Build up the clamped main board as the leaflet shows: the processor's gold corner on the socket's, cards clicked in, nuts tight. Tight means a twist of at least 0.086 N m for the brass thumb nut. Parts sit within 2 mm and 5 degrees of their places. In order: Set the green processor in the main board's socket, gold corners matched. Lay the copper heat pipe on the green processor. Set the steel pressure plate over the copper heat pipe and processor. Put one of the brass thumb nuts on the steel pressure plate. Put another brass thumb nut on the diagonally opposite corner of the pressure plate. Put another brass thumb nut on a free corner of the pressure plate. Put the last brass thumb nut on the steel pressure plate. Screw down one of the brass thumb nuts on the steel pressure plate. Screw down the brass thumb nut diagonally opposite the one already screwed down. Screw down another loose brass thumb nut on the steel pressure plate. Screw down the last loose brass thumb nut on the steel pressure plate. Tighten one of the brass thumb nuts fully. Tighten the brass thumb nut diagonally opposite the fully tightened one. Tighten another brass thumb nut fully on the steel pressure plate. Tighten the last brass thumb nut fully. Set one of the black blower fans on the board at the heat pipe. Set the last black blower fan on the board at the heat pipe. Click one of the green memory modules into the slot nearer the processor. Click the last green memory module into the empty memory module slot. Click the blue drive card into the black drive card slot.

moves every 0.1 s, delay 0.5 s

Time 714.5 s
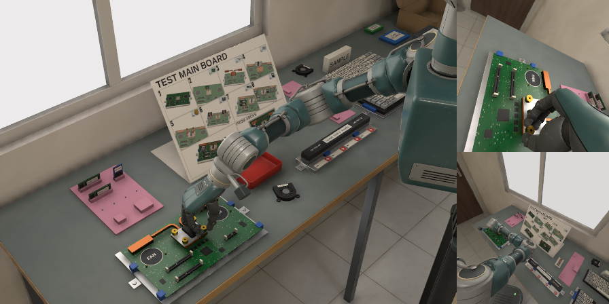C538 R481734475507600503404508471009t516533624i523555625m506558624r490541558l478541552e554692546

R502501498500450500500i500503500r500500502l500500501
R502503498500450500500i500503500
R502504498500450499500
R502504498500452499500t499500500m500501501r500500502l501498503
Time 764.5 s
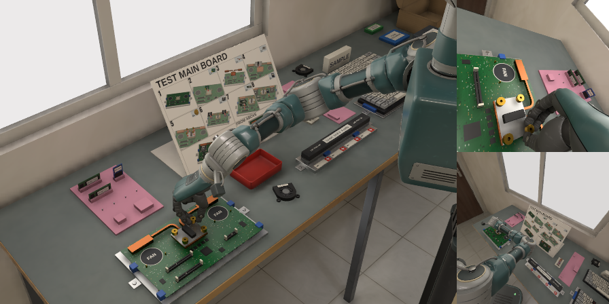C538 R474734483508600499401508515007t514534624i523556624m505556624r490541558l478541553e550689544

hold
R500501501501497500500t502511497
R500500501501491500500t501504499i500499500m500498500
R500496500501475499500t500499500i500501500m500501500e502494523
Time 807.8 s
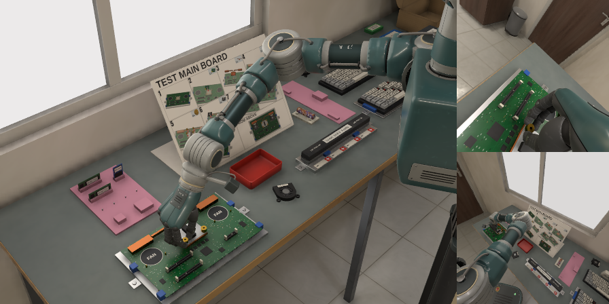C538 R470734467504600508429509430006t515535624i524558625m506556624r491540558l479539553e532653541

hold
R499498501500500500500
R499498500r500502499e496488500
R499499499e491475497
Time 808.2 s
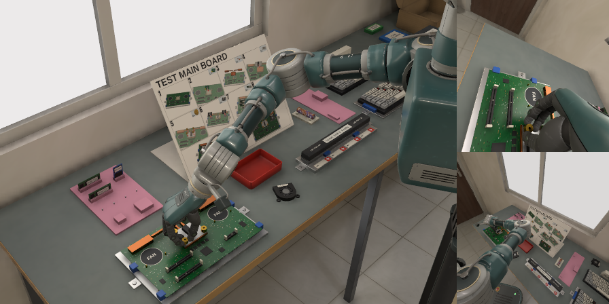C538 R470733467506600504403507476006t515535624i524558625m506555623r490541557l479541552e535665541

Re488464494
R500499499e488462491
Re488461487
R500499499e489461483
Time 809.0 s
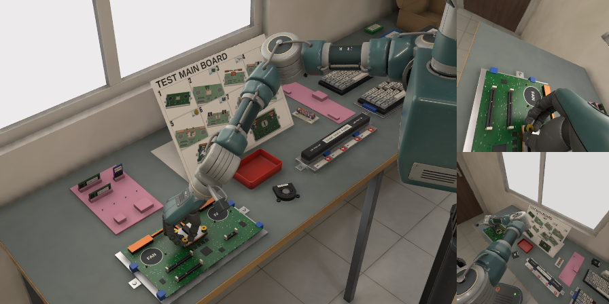C538 R470733467506600504403506478006t515535624i523558625m506555624r490543556l478542551e531654538

R501500499500497500500t500503499i500498499m501500500
R501500499500493500500t500499500i500501500m500501500
R502498498500484500500t500499500m499501500
R502497498501475499500t500498500i500502500m499502500
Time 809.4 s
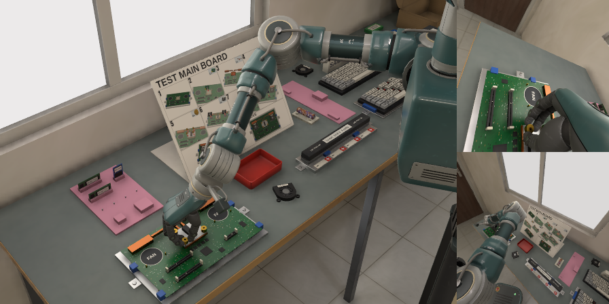C538 R469733467506600504403507477006t514535624i523557624m505555624r490543556l478542551e528640533

R502497498500471499500t500498500i500502500m500503500
R501497498500473500500
R501498499500475501500m500501500
R500498500500477501500i500499500
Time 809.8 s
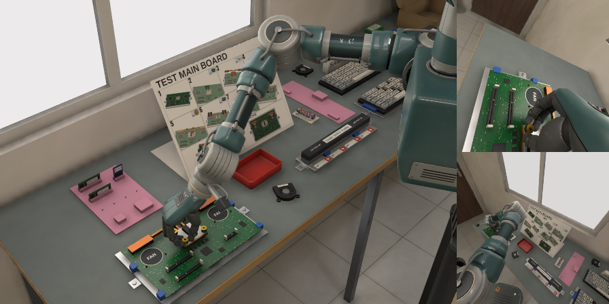C538 R469733467506600504405507470008t514534624i523559625m506556624r490543556l478542551e528640533

R501499500500477500500m500502500r500499501l500499501e500504500
R501499501500474500500t500499500i500501500m501503501r500499502
R500498499500470500500r500498506l501498505
R502500500500468500500l501499505e504536502
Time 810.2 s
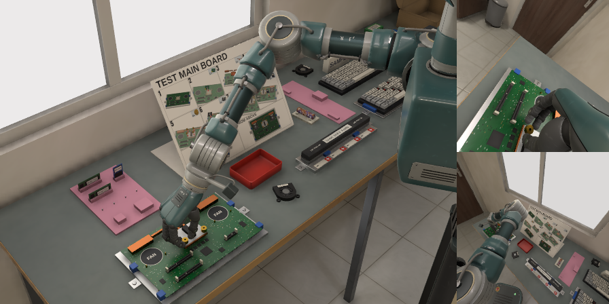C538 R469732467505600508423509437013t514532624i523561625m505559624r490543556l478542551e528638535

R502500500501463500500r500499503l500499503
R502500499501457501500i500501500m500501500r500500502l500500502
R502501499500452500500t501500500r500500502l500500502
R501501500500450500500r500500503l500500503e491514450
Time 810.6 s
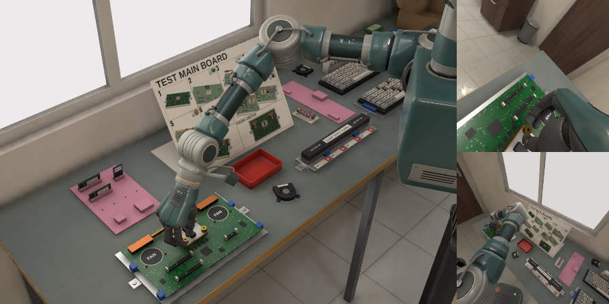C538 R469732467502600510450509414015t514531624i523561625m506561625r490542557l478541552e529642536

R502501499500458500500
R502500499501474500500r500500502
R502500500501487500500l501500501
R501500501501492500500r500499501
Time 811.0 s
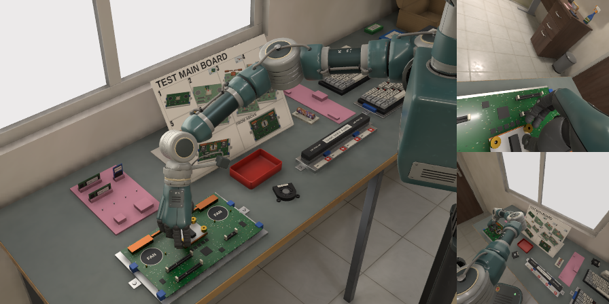C538 R470732467497599511503511401016t514531624i523562625m506562625r490541562l478539556e530655534

R501500501500493501500
R502500500501492501500
R502500500501492500500
R502500499501492500500
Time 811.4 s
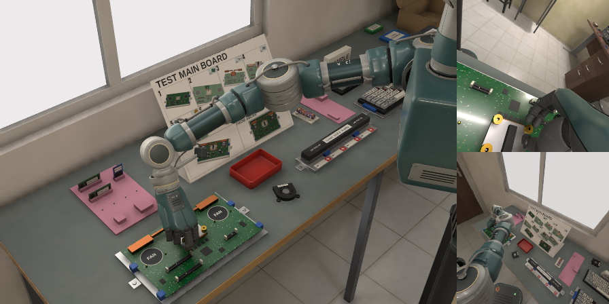C538 R470732467494599510550511414017t515531624i523562625m506563625r490541565l478539559e527659517

R501500500500493500500
R501500500500493500500
R502500500500493500500
R505502500501492499500
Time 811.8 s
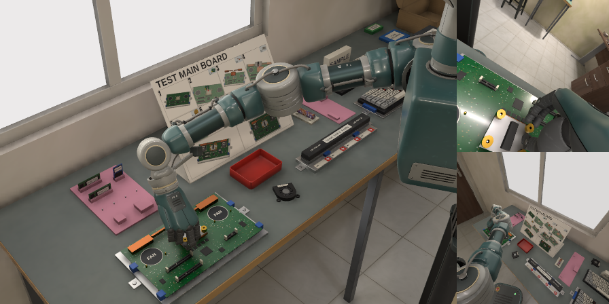C538 R470732467492599509560512421017t515531624i523562625m506563625r490540566l479539560e527660513

R507503502501493499500e501500479
R505500501500494500500e501498485
hold
hold
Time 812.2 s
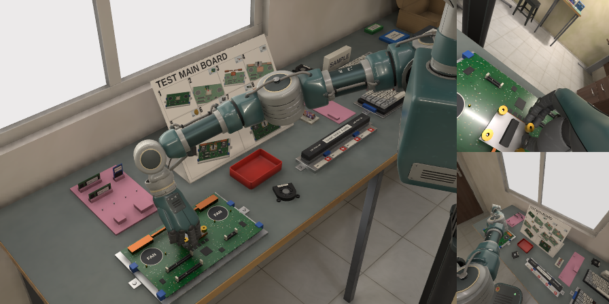C538 R469732467492599509568512427017t515531624i523562625m506563625r490540566l479539560e527660505

R503499501
hold
hold
R502500499500502500500i501501500
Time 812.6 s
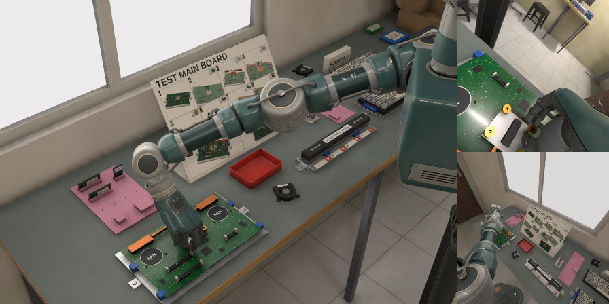C538 R470732467491599508574512434017t515531624i523562625m506563625r490540566l479539560e528660497

R502500498500506500500t500504500i501497500m500496500e498497510
R502500497500513500500
R502498499500519501500t500504500m500496500
R502499499500528501500t500499500i500497500m500496500e497492553
R501498498500539501500i500497501e503501559
R499498499499547501500i500497501m500501500e509503559
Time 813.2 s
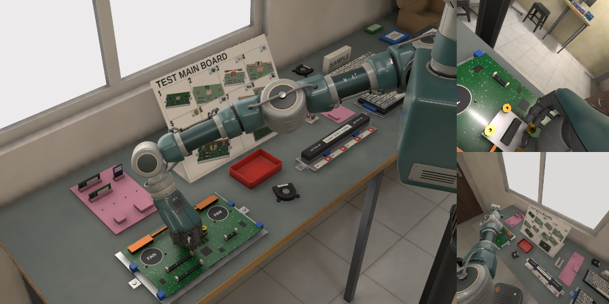C538 R469732467491599508574512434017t515531624i523563625m506563625r490540566l479539560e528660496

R499497500499552501500t500506499i499500500m500498499
R500499499499551501500t501512497i499498498m500496498r500501498l500500498
R500499499499545501500t501515495i498495497m500493497r500500497l500500497e502474522
R500499498499539501500t502513496l501500497
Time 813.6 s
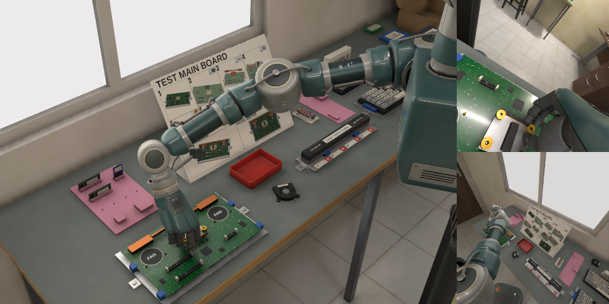C538 R470733467493599511553513416011t515533624i524559625m506559625r490540566l479539560e526655512

R500499497499533500500i499494498m499494497r500500497l501501497e494461491
R500499497499526500500r500500497
R500499497500520500500t502511496i499495498m500495498l500500498
R500500497500517500500t502513495i499495498r500500497l500500498e496477478
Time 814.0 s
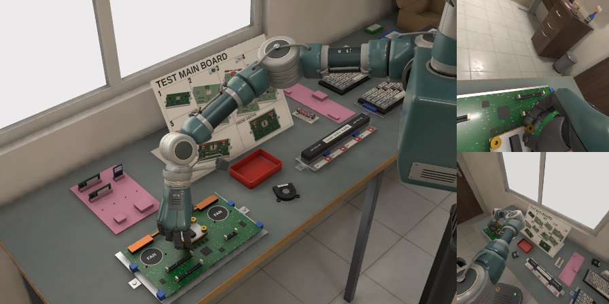C538 R469733467499599512486512402008t515535624i524559625m506558625r490540565l479539559e529652534

R500500497500517500500l500500498e497478475
R501500497500517500500t503514496r499501497l500501498e498478472
R501500497500518500500l500501498e499481472
R501500497500519500500e499493485
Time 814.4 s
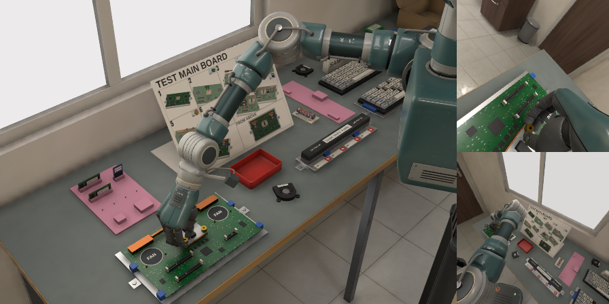C538 R469733467502600509442509419006t514536624i524558625m506556624r491540561l479540555e528636532

R501500497500520500500
R500500497500520500500m499495498r500502499l500501499e500515515
R500499498500520501500e499523518
R499499498500520501500e500522516
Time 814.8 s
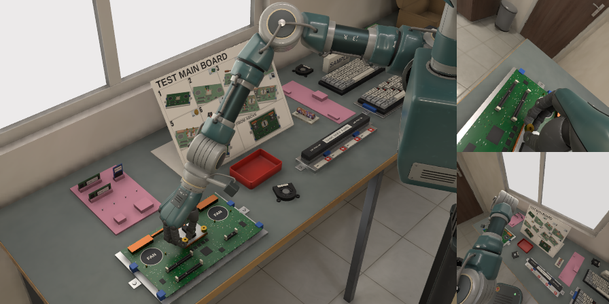C538 R469733467504600508424508435006t514536624i524557624m507556624r490540558l479540553e526625522

R499499498500515501500
hold
hold
R499499498500498500500t503512496i499496499m500496498e500507504
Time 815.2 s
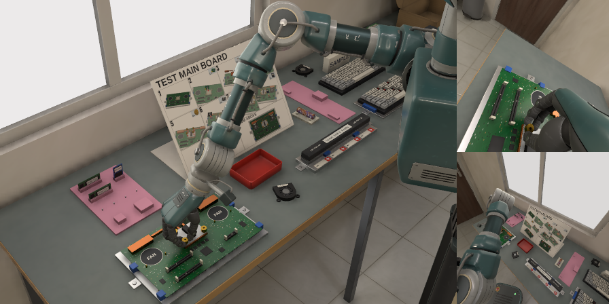C538 R469733467506600506410508458006t514536624i524557624m506556625r490541557l478541551e526625521

R499499498500493500500t501506498i499498499m500498499e501508508
R499497498500482500500t500499500i500501500m500501500e503512517
R499495497501472500500e503510516
R500495498500468500500t500499500i500502500m500502500e503505512
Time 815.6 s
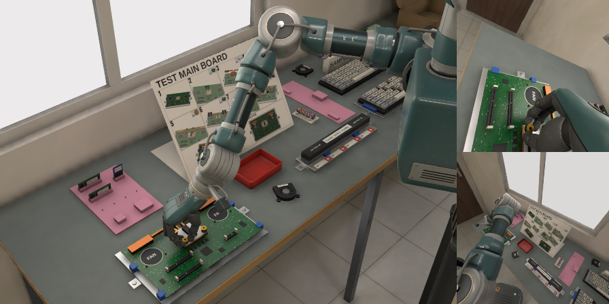C538 R469733467505600504403506476006t514536624i524558624m506556625r490543556l478542551e526631525

R500497498500471501500t500499500i500503500m500502500e503511512
R500498498500473501500t500499500m500503500e506528520
R501500499500474500500t500499499i501500500e507542520
R502501501501471500500i500499500m500501500e510549518
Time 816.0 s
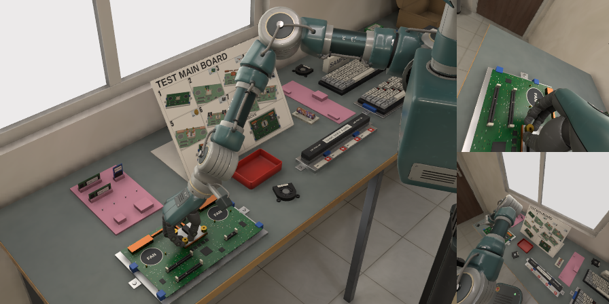C538 R469733467506600505407507465008t514534624i524558625m506556625r490543556l478542551e527633529

R501500501501468500500e510552508
R502501500501465500500t500499500i500501500m500502500r500500503l501498502e509551497
R502500499501460500500i500502501r500499504l500499503e504541482
R502501499501454500500r500497504l501498506
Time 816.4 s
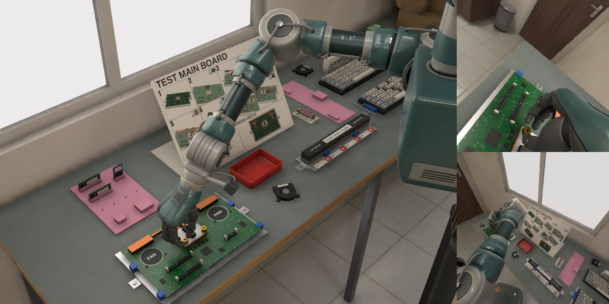C538 R469731466503600508429508430013t514532625i524561625m506559625r490543556l478542551e528638535

R502501498500450500500t501500501r500498505l500500504
R502501498500449500500r500499505l500500502
R502502498500456500500r500500504l500500502
R502501499501467501500
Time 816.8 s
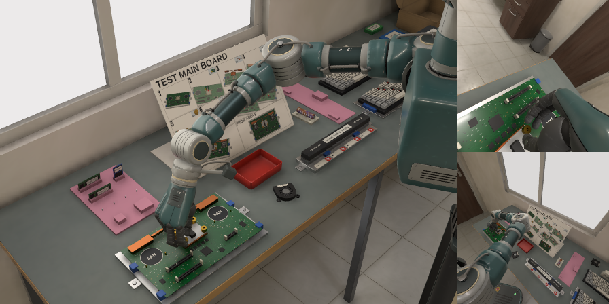C538 R469732467501599510466510406014t514531624i524560625m506561625r490542557l478542551e532658539

R501500500501474501500r500500502
R501500501501477501500i500501500l500500501
R503500500501483500500
hold
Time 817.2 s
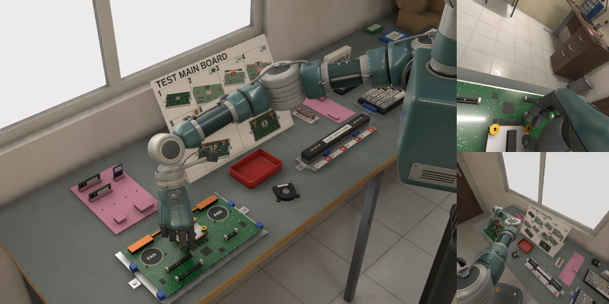C538 R470732466495599510533511406016t515531624i524562626m506562625r490540563l478540557e530665523

Rl501499501
hold
hold
hold
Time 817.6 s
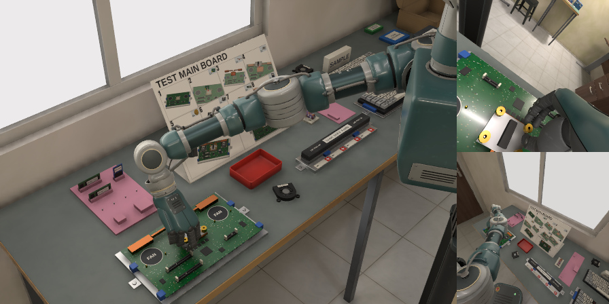C538 R469733466492599508568512428016t515531625i524562626m506562625r490540566l478540558e528663503

R502500500500502500500t500503500i500497500m500499501
R503500500500506500500t500506500i500494500m500496501
R504500500500514500500
R504500502499523500500t500502499i499499499m500499499e500507556
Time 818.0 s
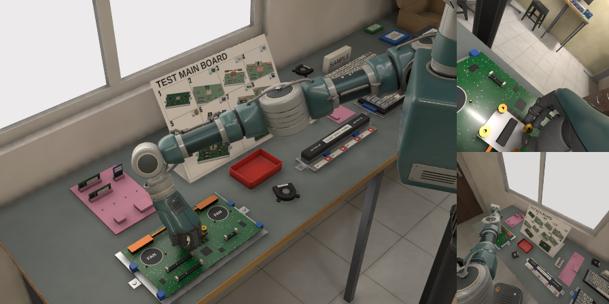C538 R470732466491599508573512433017t515531625i524563626m506562625r490540566l479539559e529662496

R503500501499535500500t501506498i499498499m500499499r500500499l500500499
R502500500499545500500t502512496i499496498m500497498r500500497l500500498
R501499499499550500500t502515495i499494498m500495497l501500497
R501499498499551500500m500494497r500500497e513500547
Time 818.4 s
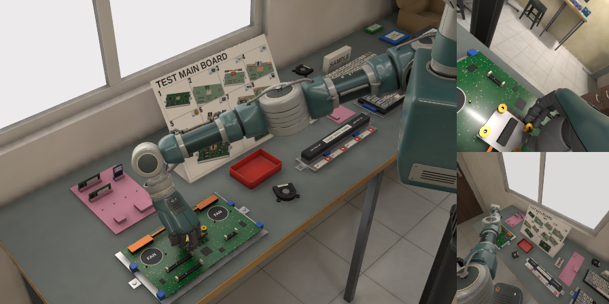C538 R469733466491599509571512430013t515533625i524560626m506561626r490540566l479539559e528662499

R501499498499548501500t503513496r500500497l501501497
R501499498499543501500t504513496i499494498r500500497
R500499498499540500500r500500497l500500498
R500499498500539500500t505512496r500500497l500500498e503496510
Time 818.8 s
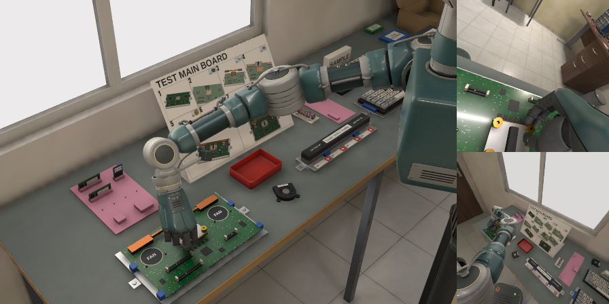C538 R470734467495599511532512406008t514535624i524558625m506559625r490540565l479539559e530666524

R500499498500539500500e507513506
R499499499500541501500r500501497l500501498e512532500
R499499500500547501500e512538492
R498499501500546501500
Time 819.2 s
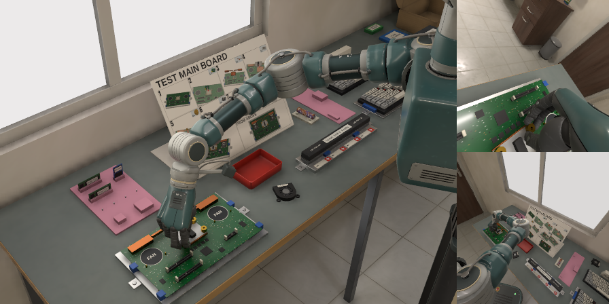C538 R470734467501599510466510407006t513537624i524557625m506559624r490540562l479540555e534664540

R498499500501529501500r499501499l500501499
R498499500501511501500
hold
R499499500t503513496m500497499r500502499
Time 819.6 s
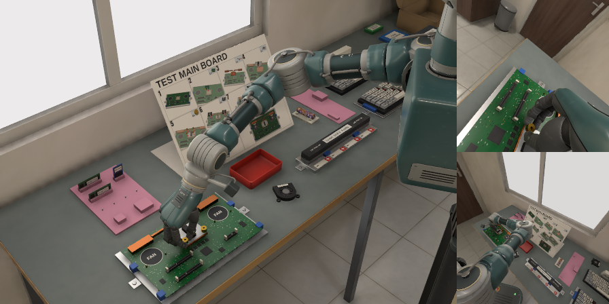C538 R470734466506600507421509439006t513537624i524557625m506558624r490540559l479540553e537668543

R499499499501499500500t502509498i499496499m500498500r500501499
R499499499501496500500t500502500i500499500m500499500r500499500
R499498499501489500500t500499500i500501500m500501500
R500496499501475500500i500502500
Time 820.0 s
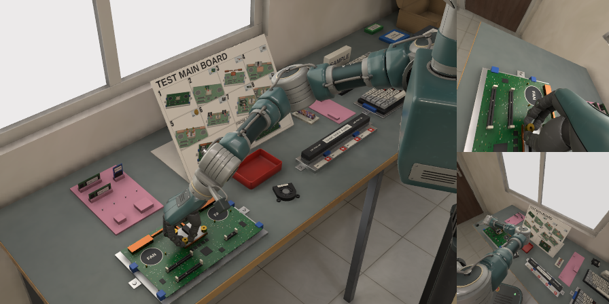C538 R470734466507600503403507478006t514536624i524558625m506557624r490541557l478541551e539676540

R501495499500463500500t500499499i500502499m500503499
R501496499500458500500t500499500i500502500e495482507
R501498499500458500500t500499500m500502500e494485500
R501499498500458500500
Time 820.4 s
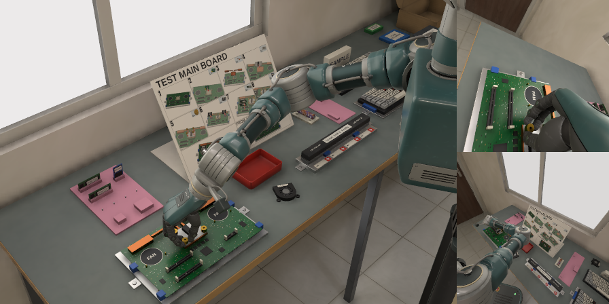C538 R470734466507600504403507476007t514535625i524558625m506557624r490542556l478541551e539675540

R502500498500458500500
R502500499500456500500t500499500r500500501l500499501
R502500499500452500500t500498500i500501500m500501501r500500504
R502501498500450500500r500499504l500498505
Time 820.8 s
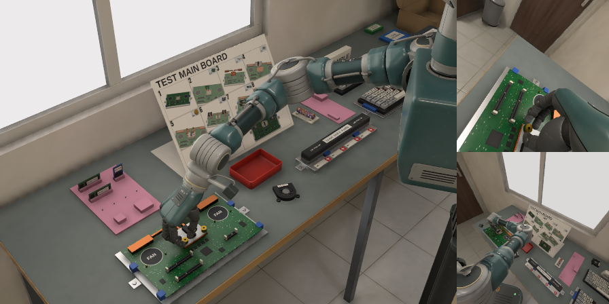C538 R470733466505600508424509436011t515533624i524560625m506559623r490541557l478541551e538670543

R502502498501449500500m500501501e483490449
R502501499500454500500i499501500m500501500r500500502
R502500499500466500500m500501500r500500502l501500503
R502501500501476500500r500500502l501500502
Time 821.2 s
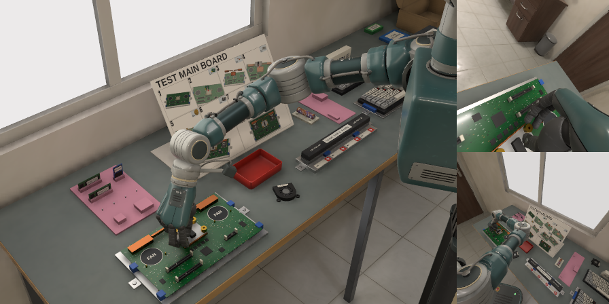C538 R470732467500599511474510404013t514533624i524561625m506560624r490541557l478541551e536669538

R501501501501480501500r500500502
R501501501501480501500r500500502l500500502
R502501500501483501500r500500502
R503499499500490500500r500500502
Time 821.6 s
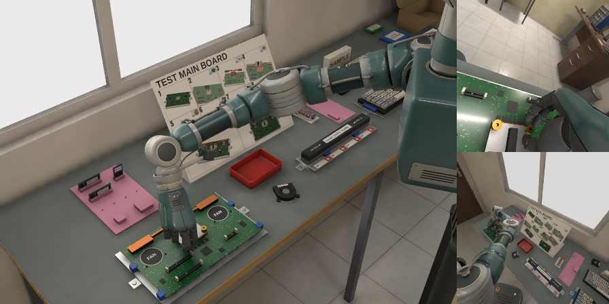C538 R470733466495599510542511410016t514531624i524562625m506562625r490540561l478539556e530667520

hold
hold
hold
hold
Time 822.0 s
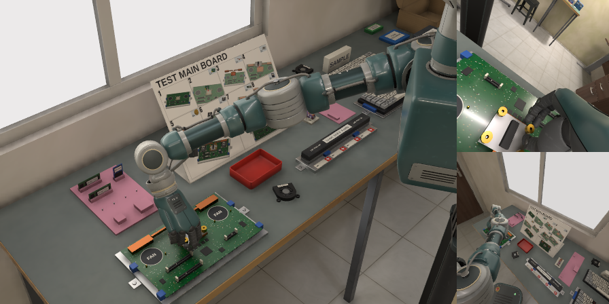C538 R470733467492599508569512428016t514531624i523563625m506562625r490540564l479539558e528664504

hold
R503499501
hold
hold
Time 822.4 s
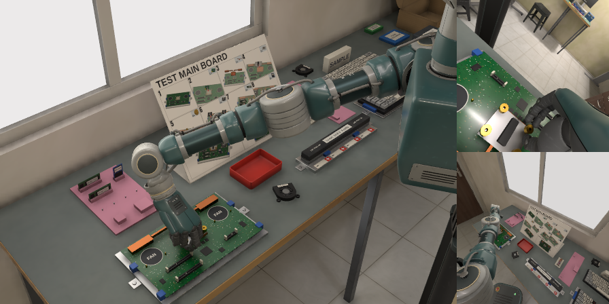C538 R470733466491599507575511435016t514531624i523563625m506562625r490540566l478539560e529662495

R503499501
hold
Rt501501500
R503499500500502500500t501505500i500496500m500496500
R504499499501505500500
R503500499500512500500t500505500i500496500m500496500
R503500500500521500500t500501500i500499500m501500500
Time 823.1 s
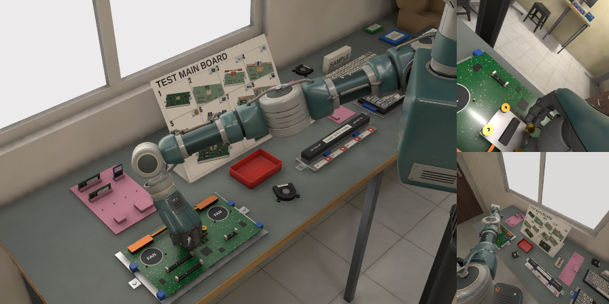C538 R470733467491599508575512435016t514531624i523563625m506562625r490540566l478539560e529662495

R502499500500533500500t501507498i500499499m500498499l501500499e505511554
R502500499500543501500t502512496i499496499m500495498r500500497l501500497
R502500499499549501500t502515495i499495498m499493497
R501499499499552501500t502513496r500500497e515507550
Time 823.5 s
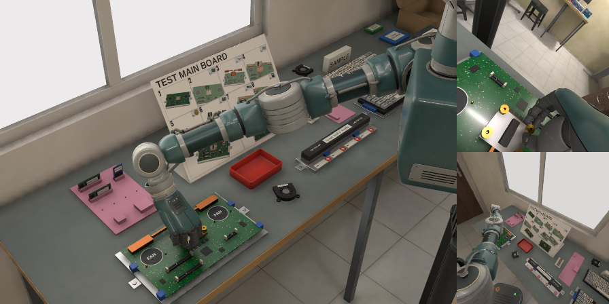C538 R470733467492599509571512431011t515533625i523559625m506559625r490540566l478539560e528663500

R500499499499551500500t502513496i499496499m499492497r500500497l501500498
R500499498499547500500l501500498
R500500499499544501500r500500497l500500498
R500500499500544501500i500495498r500500497l500500498e511513512
